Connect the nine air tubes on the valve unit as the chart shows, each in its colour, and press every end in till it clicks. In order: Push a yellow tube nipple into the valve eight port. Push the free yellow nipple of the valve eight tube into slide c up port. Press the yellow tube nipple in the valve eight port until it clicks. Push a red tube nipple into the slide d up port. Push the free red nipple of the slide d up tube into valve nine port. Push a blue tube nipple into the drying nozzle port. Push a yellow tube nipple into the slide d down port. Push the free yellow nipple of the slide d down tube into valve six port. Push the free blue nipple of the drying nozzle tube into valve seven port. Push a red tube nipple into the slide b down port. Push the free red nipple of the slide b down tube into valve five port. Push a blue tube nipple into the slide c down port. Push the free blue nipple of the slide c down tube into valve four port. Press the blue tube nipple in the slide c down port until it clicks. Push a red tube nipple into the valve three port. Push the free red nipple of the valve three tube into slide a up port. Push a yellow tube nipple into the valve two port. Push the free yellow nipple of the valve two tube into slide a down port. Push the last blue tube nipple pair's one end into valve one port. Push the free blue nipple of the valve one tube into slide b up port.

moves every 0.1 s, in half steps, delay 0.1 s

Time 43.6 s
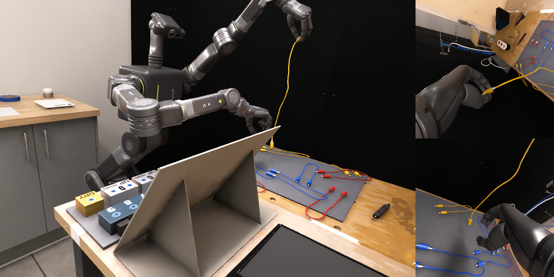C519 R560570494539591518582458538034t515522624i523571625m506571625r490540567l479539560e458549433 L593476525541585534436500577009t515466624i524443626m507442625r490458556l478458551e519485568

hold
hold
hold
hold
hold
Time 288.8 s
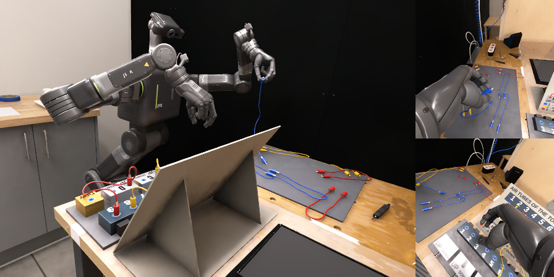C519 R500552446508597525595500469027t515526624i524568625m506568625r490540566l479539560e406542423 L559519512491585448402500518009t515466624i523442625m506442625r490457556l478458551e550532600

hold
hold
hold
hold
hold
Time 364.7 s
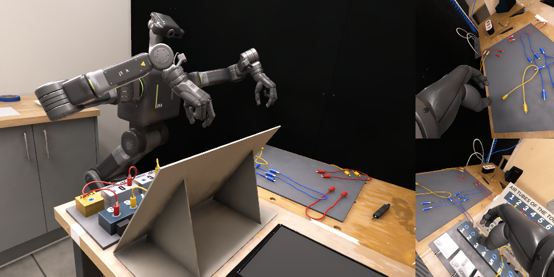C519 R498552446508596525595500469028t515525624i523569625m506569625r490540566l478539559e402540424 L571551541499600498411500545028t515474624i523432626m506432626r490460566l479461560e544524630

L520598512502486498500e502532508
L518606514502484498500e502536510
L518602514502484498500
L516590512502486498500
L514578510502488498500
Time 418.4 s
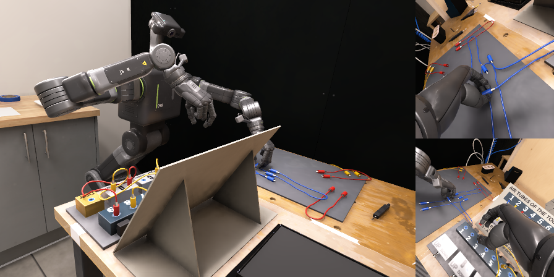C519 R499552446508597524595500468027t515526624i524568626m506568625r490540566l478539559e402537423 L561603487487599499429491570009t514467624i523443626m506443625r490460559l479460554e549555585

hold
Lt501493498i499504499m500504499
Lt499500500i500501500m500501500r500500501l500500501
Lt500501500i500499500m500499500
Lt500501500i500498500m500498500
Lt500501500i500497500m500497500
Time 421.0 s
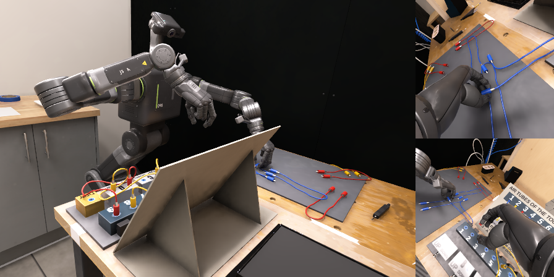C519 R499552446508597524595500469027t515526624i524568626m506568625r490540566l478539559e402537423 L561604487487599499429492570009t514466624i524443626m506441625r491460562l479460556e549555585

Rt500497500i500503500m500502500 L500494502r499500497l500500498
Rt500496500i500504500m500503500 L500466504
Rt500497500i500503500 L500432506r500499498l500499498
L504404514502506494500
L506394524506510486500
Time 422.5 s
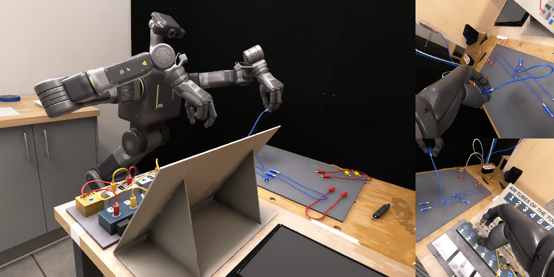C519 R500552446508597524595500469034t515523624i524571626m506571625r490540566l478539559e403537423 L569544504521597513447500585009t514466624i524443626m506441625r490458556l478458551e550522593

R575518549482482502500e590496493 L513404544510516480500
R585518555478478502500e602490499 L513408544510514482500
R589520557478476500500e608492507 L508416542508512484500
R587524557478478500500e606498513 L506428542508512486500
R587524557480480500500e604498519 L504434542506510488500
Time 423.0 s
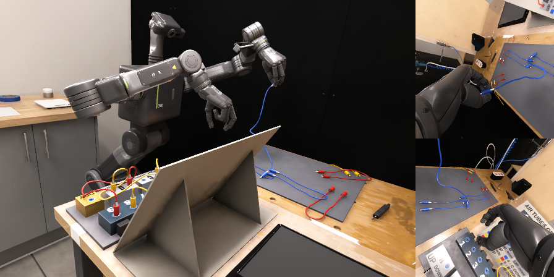C519 R518557456504599510599498485034t515522624i524571626m506571625r490540566l478539559e425537422 L573520515540590517459500591009t514466624i524443626m506441625r490458556l478458551e546510599

R583528559480480500500 L505446544504508488500
R581532559482482500500 L505460546504506492500
R581534561484484500500 L503468548504504494500
R577536561484486500500 L499482548
R575538561486486498500 L497492548
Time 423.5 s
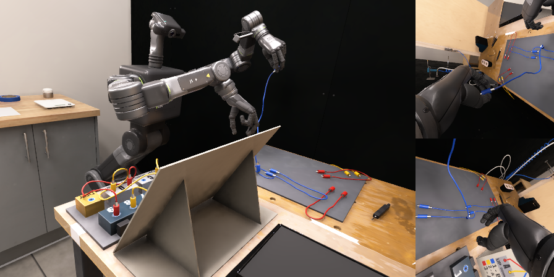C519 R540565470502600494600498502034t515522624i524571626m506571625r490540566l478539559e451537429 L575508526549585518466500594009t514466624i524443626m506441625r490458556l478458551e545506606

R573540559486486498500e575506547 L497496544
R571540557488486500500 L496498540
R563534551490488500500 L496498536
R553530543492490498500 L496500530
R540522534492494498500 L498498518
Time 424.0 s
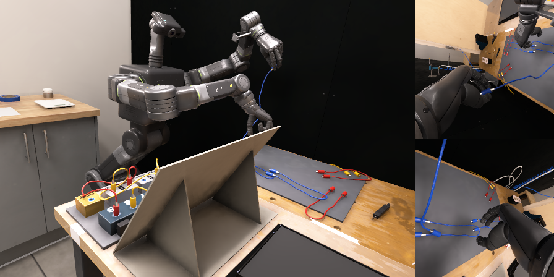C519 R558575484502599483599500514034t515522624i524571626m506571625r490540566l478539559e470539442 L574507536549585518466500594009t514466624i525443626m506441625r490458556l478458551e544507615

R528516526494496498500 L496496506
R514508514
R504502504500498498500
hold
R496496498500500500500
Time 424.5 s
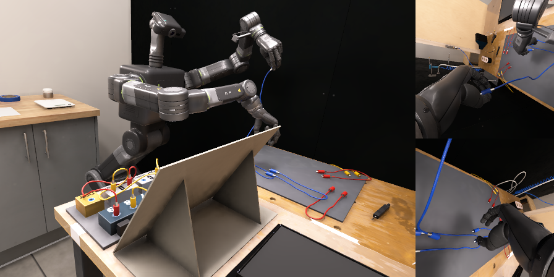C519 R566579490504598479598500518034t515522624i524571626m506571625r490540566l478539559e477540448 L575507539549585518466500594009t514466624i525443626m506441625r490458556l478458551e544508617

hold
hold
R498498500
hold
R498498498 L494498496
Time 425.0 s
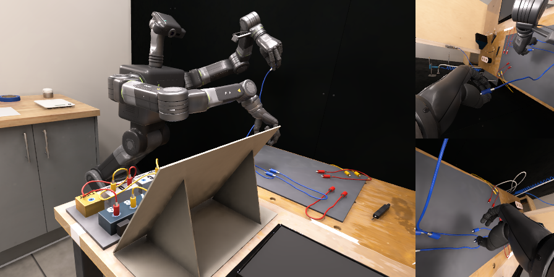C519 R565579490504598479598500518034t515522624i524571626m506571625r490540566l478539559e477540448 L574507539549585518465500594009t514466624i525443626m506441625r490458556l478458551e544508617

R496498496
hold
hold
hold
hold
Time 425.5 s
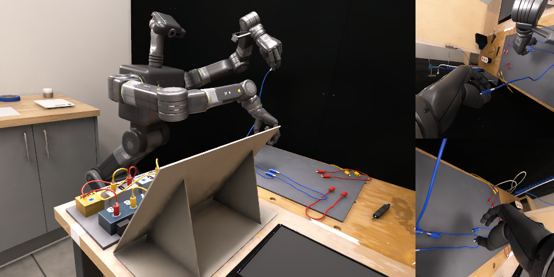C519 R565579489504598479598500518034t515522624i524571626m506571625r490540566l478539559e476540448 L574507538549585518465500594009t514466624i525443626m506441625r490458556l478458551e544508617

R498498500
hold
hold
hold
hold
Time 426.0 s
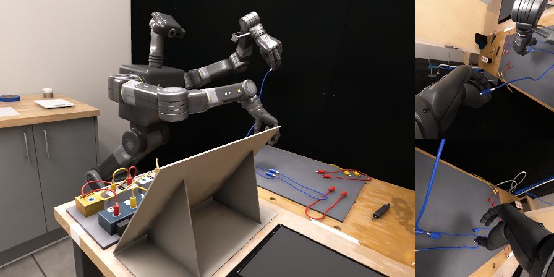C519 R565579489504598479598500518034t515522624i524571626m506571625r490540566l478539559e477540448 L574507538549585518465500594009t514466624i525443626m506441625r490458556l478458551e544508617

hold
R492498510500504500500 L506496508
R488498520500510500500 L518494518
R486496530500516500500 L526492526
R484496534500518500500 L530490528
R482498536500520500500e516488520 L530490528
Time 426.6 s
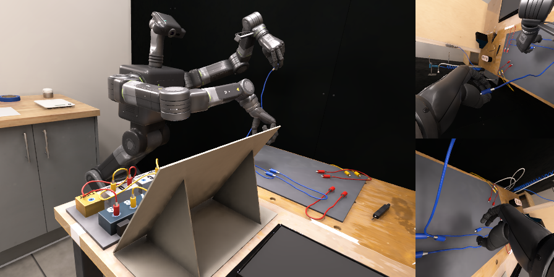C519 R564579493502598479599500510034t515522624i524571626m506571625r490540566l478539559e478540449 L578506542549585518465500594009t514466624i525443626m506441625r490458556l478458551e544508618

R482500534500518500500 L526490526
R484498530500518500500 L522492522
R486498526500514500500 L520494518
R488496522500512500500 L516494516500500498500
R490498518500510500500 L512492514
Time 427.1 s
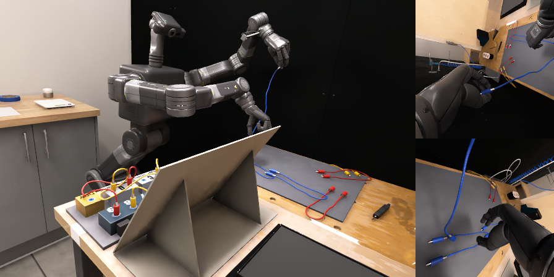C519 R560579502499598479600500495034t515522624i524571626m506571625r490540566l478539559e482538454 L586505548549585518465500594009t514466624i525443626m506441625r490458556l478458551e544510621

R490498516500510500500 L510494512
R490498514500508500500 L510494510
hold
R496498502500502500500
hold
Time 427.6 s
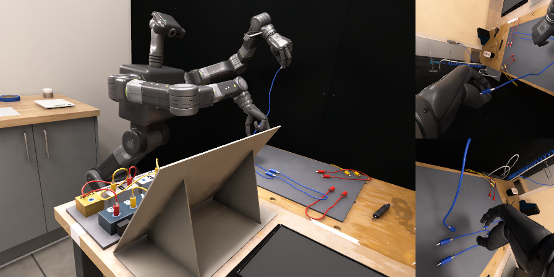C519 R559579505497598479599500489034t515522624i524571626m506571625r490540566l478539559e484538457 L589504551549585518466500594009t514466624i525443626m506441625r490458556l478458551e544510623

hold
hold
hold
hold
hold
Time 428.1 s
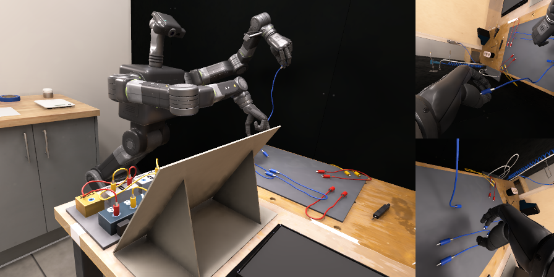C519 R559579505497598479599500488034t515522624i524571626m506571625r490540566l478539559e484538457 L589504551550585518466500594009t514466624i525443626m506441625r490458556l478458551e544510623

hold
hold
hold
hold
hold
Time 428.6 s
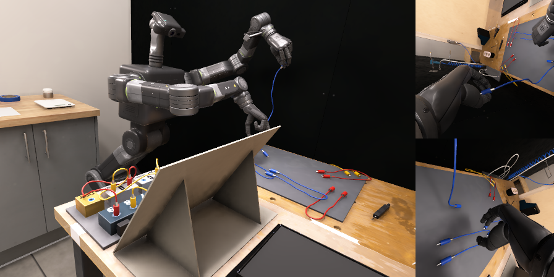C519 R559580505497598479599500488034t515522624i524571626m506571625r490540566l478539559e484538457 L589504551550585518466500594009t514466624i525443626m506441625r490458556l478458551e544510623

R504500506498490498500 L490498506
R512504512498478496500 L482500512
R520510518498468494500 L478500514
R522510518498464494500 L480498512
R524512518498462494500 L482498510
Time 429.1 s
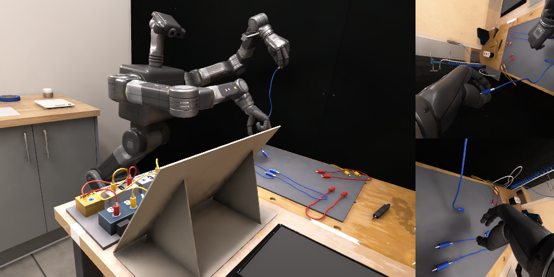C519 R562581508503597478600498505034t515522624i524571626m506571625r490540566l478539559e484539457 L586505553550585518466500594009t514466624i525443626m506441625r490458556l478458551e544511625

R524510518498464494500 L482498510
R524510520500464492500 L484498508
R524510520500462492500e502510502 L486498508
R524512520498462494500 L486498508
R524512520498462494500 L488498506
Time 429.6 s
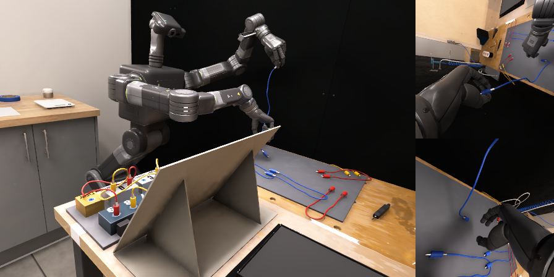C519 R570584513515597479593493537034t515522624i524571626m506571625r490540566l478539559e484543457 L583505556550585518466500594009t514466624i525443626m506441625r490458556l478458551e543512628

R524514520498464494500
R524518520500464492500
R520522518500468494500 L496498498
R514528516500474494500
R504532514498484496500
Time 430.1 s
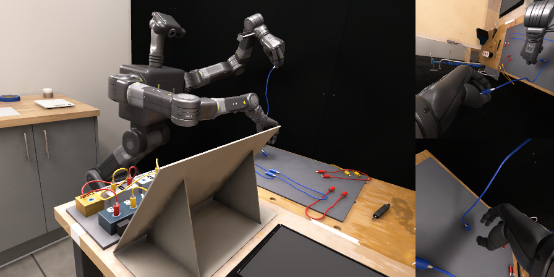C519 R577590518525595484577490564034t515522624i524571626m506571625r490540566l478539559e486547460 L582505556550585518466500594009t514466624i525443626m506441625r490458556l478458551e543512628

R496536512
R496522506
hold
hold
hold
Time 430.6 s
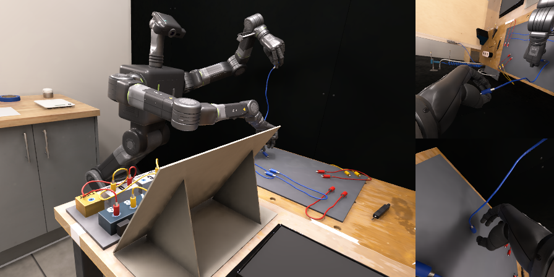C519 R577596520527595485573490567034t515522624i524571626m506571625r490540566l478539559e486551461 L582505556550585518465500594009t514466624i525443626m506441625r490458556l478458551e543512629

hold
hold
hold
R496496498
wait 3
R492514508500496500500t500503500i500498500m500499500
R490530516500492498500t501508499i500496499m500497499r500500499l501501499e502512504
R492538514t500502500i500498500m500499500r500501500l500500501 Le496496504
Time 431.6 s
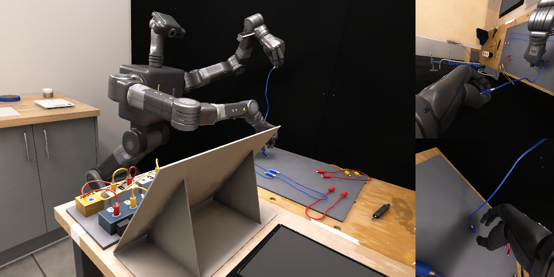C519 R577596521528595485573490568033t515523624i524571626m506571625r490540566l478539559e486552461 L582505556550585518466500594009t514466624i525443626m506441625r490458556l478458551e543512629

R498532504t500499500m500499500l500500501
R498518500r500500501
hold
hold
Rt500502500i500496500m500498501
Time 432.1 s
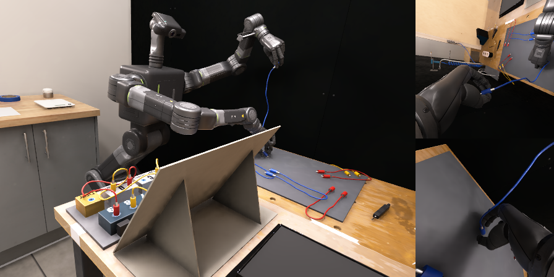C519 R576603523529595485571489570029t515525624i524569626m506569625r490540566l478539560e486555462 L582505556550585518466500594009t514466624i525443626m506441625r490458556l478458551e542511629

Rt500505500i500494500m500496501
R498498498i500494500m500495500
Rt500504500i500494500m500494500
Rt500504500i500494500m500494500
Rt500504500i500494500m500495500
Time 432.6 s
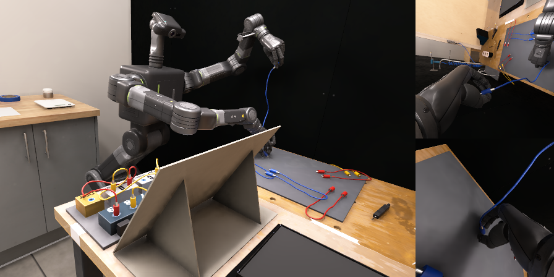C519 R576603522529595486571489570017t515530624i524561626m506563626r490540566l478539560e486555462 L582505556550585518465500594009t514466624i525443626m506441625r490458556l478458551e542511629

Rt500504500m500494500
Rt500504500
Rt500502499i499497499m500499499
Rt500508498i499494498m500497498r500500498l501500498
Rt501513496i498492497m500495497r500500497
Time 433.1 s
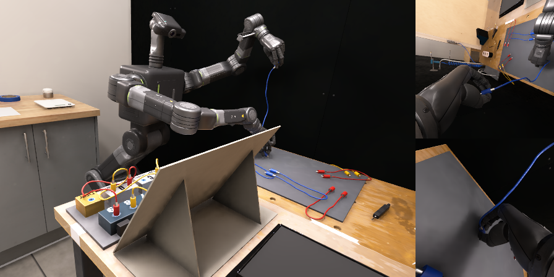C519 R576603522529595486571489570010t515533624i524557626m506558626r490540566l478539560e486555462 L582505556550585518465500594009t514466624i525443626m506441625r490458556l478458551e542511629

Rt501514495r500500497l501500497
Rt502514495i498492497m500493497r500500497l501500497
Rr500500497
Ri499491497r500500497l500500498
Rr500500497l500500498
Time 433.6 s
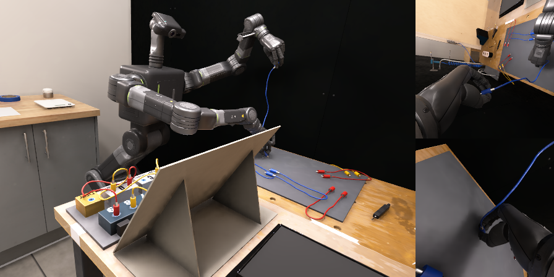C519 R576603522529595486571489570007t515534624i524556626m507557625r490540561l479539555e486555462 L582505556550585518466500594009t514466624i525443626m506441625r490458556l478458551e542511629

hold
Rr500501497l500501498
R498486500 L498514494498502504500
R498468500 L504544486496502508500
R492450498r499501499l500501499 L508576478496502514500
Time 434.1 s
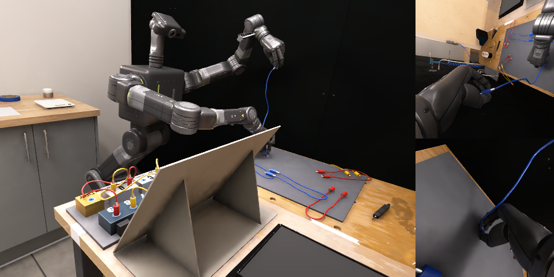C519 R576602522529595486571489570007t515534624i525555625m507557625r491541558l479540553e486554462 L582507556548586517466500594009t514466624i525443626m506441625r490458556l478458551e542512629

R484442494502502502500 L510594472494502518500
R472440490504508504500 L510600470494504518500
R456444487508512508500t502514496r500501499l500501499 L510602468494504518500e510548506
R446450483510514508500 L510604468494504520500e510544504
R442456481510514508500 L510604468492504520500e508548502
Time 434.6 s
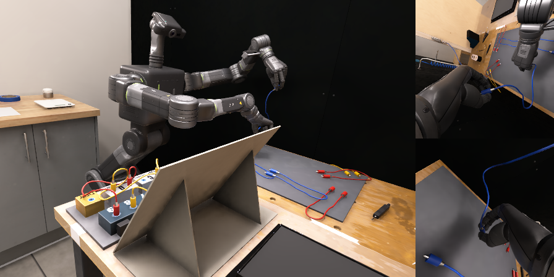C519 R570588520525596488575489565007t515534624i525555625m507557625r490542557l478541551e484548457 L585532548534593512469499595009t514466624i525443626m506441625r490458556l478458551e545524630

R438462479510516510500 L512606470492504520500e508550500
R438462479510516510500 L512604470492504518500e508544494
R436462479510516510500 L512606470494502518500
R438462479512516510500t503513496i497493497m499495498r500501499 L510604468494504518500
R436464479512516510500 L510606470494504518500
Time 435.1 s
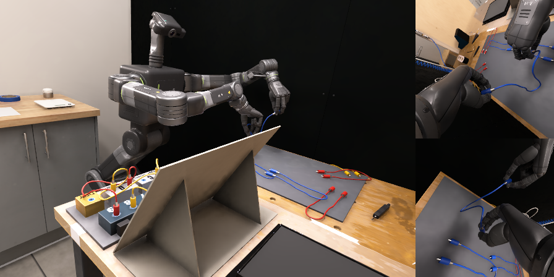C519 R554579516516598494584489553007t515534624i525555626m507557625r490542556l478542551e476543447 L588560540518598506471499596009t514466624i525443626m506441625r490458556l478458551e547535630

R438466481512516512500 L512606470492504518500
R442466483510514510500e468478472 L512606472492502516500
R446470483508514510500 L510606474494502514500
R452474485508512508500 L506598480496502512500
R460478486508510506500 L502588486e500536486
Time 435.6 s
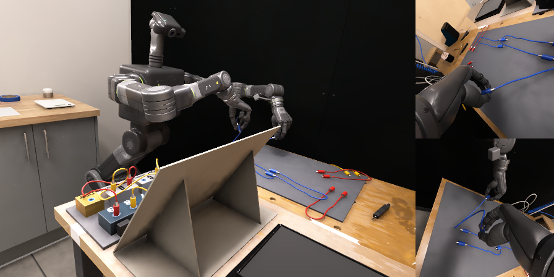C519 R539571511508600501591492540007t516534624i523556626m506557625r490543556l478542551e467539439 L590588533503600501474500597009t514466624i525443626m506441625r490458556l478458551e549548625

R466480488506508506500 L500572494498500504500e498526494
R472484490504506504500t501514495i499491497 L498556498
R478488494502504502500 L498536500t501494499i499504499m500503499
L498514500500500498500t500501500i500501500m500501500
R496496500500502502500 Li500499500m500499500
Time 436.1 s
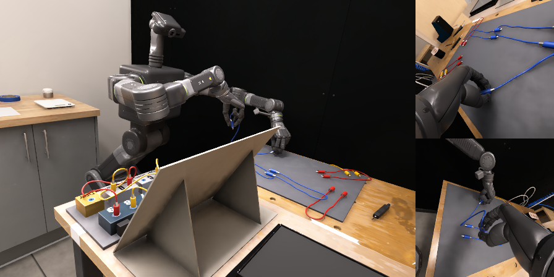C519 R532567509505600505594493534007t516535624i525556626m506557625r490543556l478542551e462538435 L591604532500600500475500597010t514467625i525443626m506441625r490458556l478458551e548555623

L498494500t500501500i500498500m500498500
L498478500t500501500i500497500m500497500
L498448500t500502500i500497500m500497500
L494420498502496494500t500504500i500495500m500496500r500500501l500501501
L488406496504488488500t501509499i499490499m500491499r500501502l500501504
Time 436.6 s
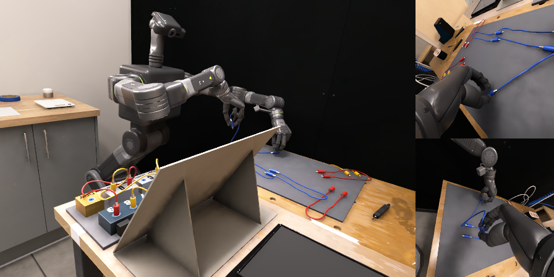C519 R533567509504600505594494534006t516535624i525556626m506557625r490543556l478542551e462537435 L591597532501600500475500597016t514469625i525439626m506437626r490458556l478458551e548554623

R506482498502500500500 L482414492506482482500i499490499r500501506l500501503
R522458498504504502500 L482434492508480478500t501505500m500495500r500501504l501502503
R538432500504508504500 L484458494508484480500l501502503
R550418501506510504500 L488472496508486484500r500500502l501501503e504476494
R554412501506510504500 L492482496504490490500e504480492
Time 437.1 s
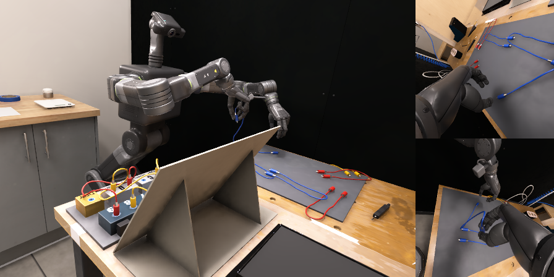C519 R538558509502600508595495530006t516535624i525556626m506557625r490543556l478542551e465534438 L588581531516598506461501592034t515478625i524428625m506429625r490460562l479461556e549545624

R550416499506508504500 L494488498r500500502l500500502
R544422499506508504500 Lr500500502
R540428500506508504500 Lr500500502
R536434498504508502500e522458534 L498498500r500500502l500499501
R530442496504506502500
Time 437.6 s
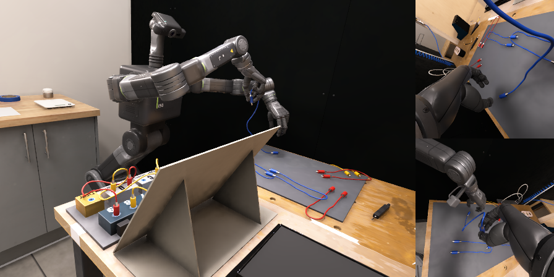C519 R551539509498599513597498523006t516535624i525556626m506557625r490543556l478542551e474524447 L588579530519598508458501591034t515478625i524428625m506429625r490460565l478461559e549543624

R524444492504506502500
R520450488504506502500
R512456484502506502500
R500462476502504502500
R488474472502502500500
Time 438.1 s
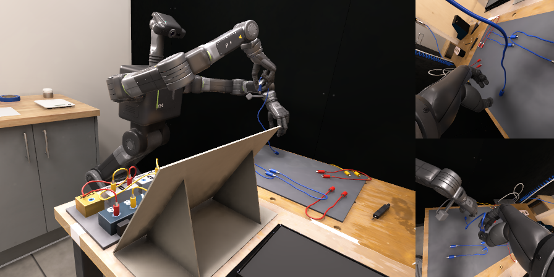C519 R556526507497599516598500518006t516535624i525556626m506557625r490543556l478542551e477516454 L588579530519598508458501591034t515478625i524428625m506429625r490460566l478461560e549543624

R480486468
R476496472
R476498474
R480498478t501513496m500494497
R482498478
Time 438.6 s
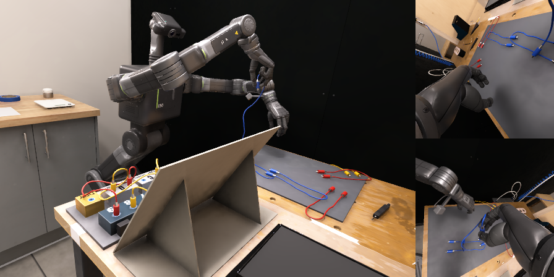C519 R552524500497599517598500517006t516535624i525556626m506557625r490543556l478542551e473516450 L588579530519598508458501591034t515478625i524428625m506429625r490460566l478461560e549543624

R484498484
hold
hold
hold
hold
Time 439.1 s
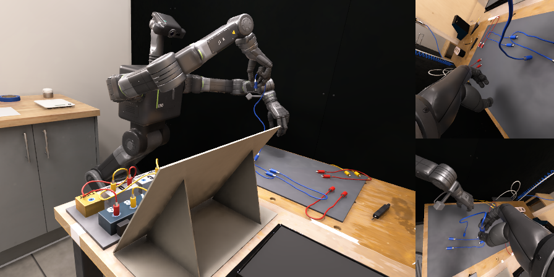C519 R550524497497599517598500517006t515535624i525555626m507557625r490543556l478542551e471516447 L588579530519598508458501591034t515478625i524428625m506429625r490460566l478461560e549543624

hold
hold
hold
hold
hold
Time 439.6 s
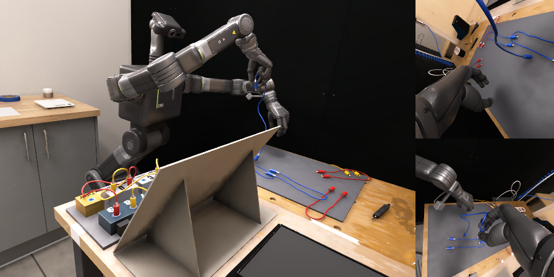C519 R550524497497599517598500517006t515535624i525555626m507557625r490543556l478542551e471516447 L588579530519598508458501591034t515478625i524428625m506429625r490460566l478461560e549543624

hold
hold
hold
hold
hold
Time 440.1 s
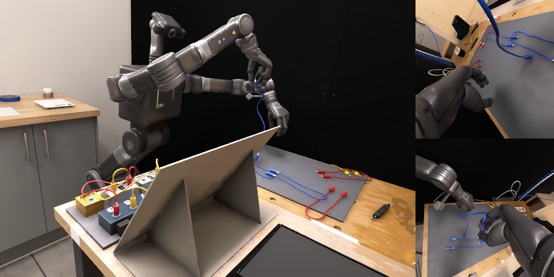C519 R550524497497599517598500518006t515535624i525555626m507557625r490543556l478542551e471516447 L588579530519598508458501591034t515478625i524428625m506429625r490460566l478461560e549543624

hold
hold
R486502496
R472506492
R462510488e472508472
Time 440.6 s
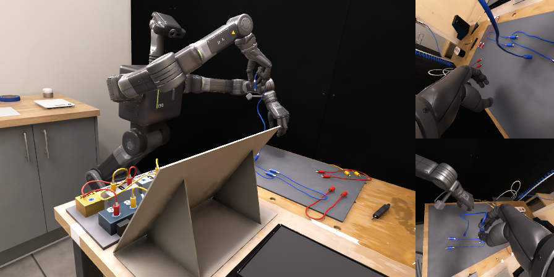C519 R549524497497599517598500518006t515535624i525555626m507557625r490543556l478542551e471517447 L588579530519598508458501591034t515478625i524428625m506429625r490460566l478461560e549543624

R458512488
R456514489
R454514489 L496496498
R456514489 L492498490500502498500
R456512489 L484498480502506498500
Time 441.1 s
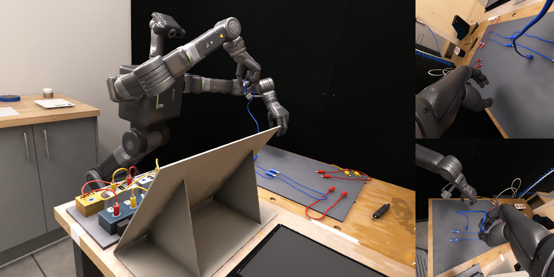C519 R538528494497599517598500517006t515535624i525555626m507557625r490543556l478542551e463520439 L587579530519598508458501591034t515478625i524428625m506429625r490460566l478461560e549543624

R460512488 L480498470502508500500
R464510490 L478496466500508500500
R468510492 L478498468500506500500
R470508494 L478498472500506500500
R474506494 L480498474500506500500
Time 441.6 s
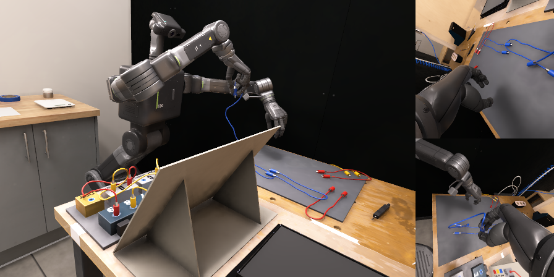C519 R529532492497599517598500517006t515535624i525555626m507557625r490543556l478542551e456523434 L583579523520598507464500593034t515478625i524428625m506429625r490460566l478461560e551543619

R478504494 L482496476500506500500
R482504496 L486498480500506500500
R484504498 L488498482500506500500
R490502498 L488498484
R494498500 L488498486498504500500
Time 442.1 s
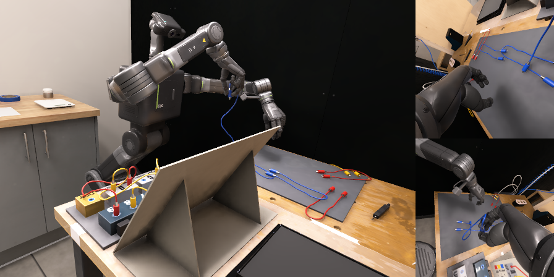C519 R525533491497599517598500517006t515535624i525555626m507557625r490543556l478542551e452524431 L579579517520598507469500595034t515478625i524428625m506429625r490460566l478461560e552543614

L492498492
hold
hold
hold
hold
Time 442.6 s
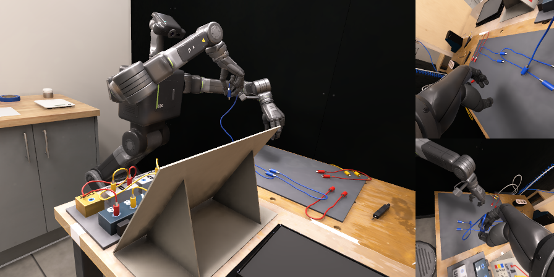C519 R525533491497599517598500517006t515535624i525555626m507557625r490543556l478542551e452525431 L578579515520598506470501595034t515478625i524428625m506429625r490460566l478461560e552543613

hold
R498500502 L498498502
L500498504
hold
R498498502
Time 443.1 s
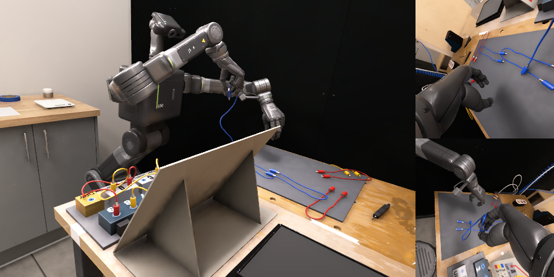C519 R525533491497599517598500517006t515535624i525555626m507557625r490543556l478542551e452525431 L578579516520598506470501595034t515478625i524428625m506429625r490460566l478461560e552543613

hold
hold
R502492502 L474508482
R504488504 L448518465502500498500
R504486504 L427528449502500496500e503506456
